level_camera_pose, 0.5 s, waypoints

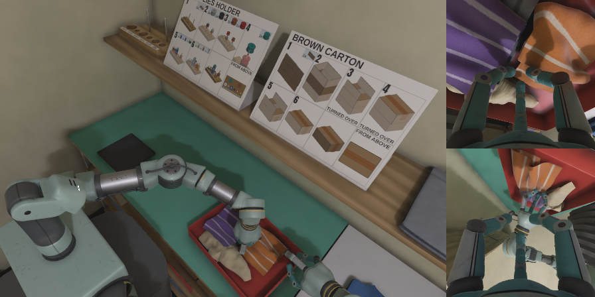R 269 854 372, -36 54 76, -90 1 -43, 35, tips 0 -26 147, 22 13 146, -22 12 146. L 142 1007 491, 2 100 -2, 97 -1 23, 22, tips 0 19 146, 16 -10 147, -16 -10 147. Base. Camera 1043, 4 71 70, 100 -6 0
R567714343464554576410501457035t500500500i500500500m500500500 L536752373502600498597499523022t500500500i500500500m500500500 B500500500

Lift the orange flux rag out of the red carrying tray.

R567714343464554576410501456035 L536756373501600498597499523022t500499500
